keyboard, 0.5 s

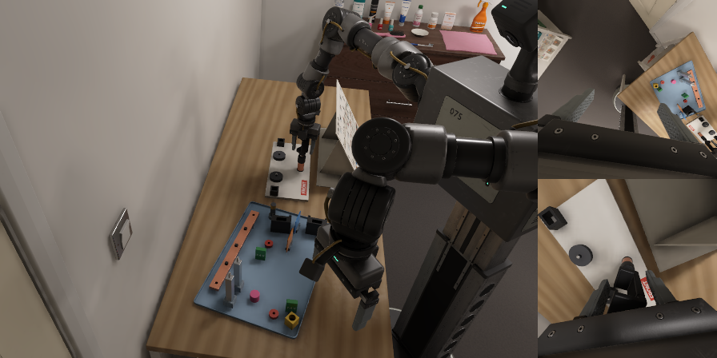R 186 1049 1391, 0 100 -1, 94 -1 -33, 62. L 144 613 419, 0 100 0, -46 0 89, 110. Base. Camera 1952, 3 66 75, 100 -5 0

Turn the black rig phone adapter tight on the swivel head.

R> d1 q50 x38
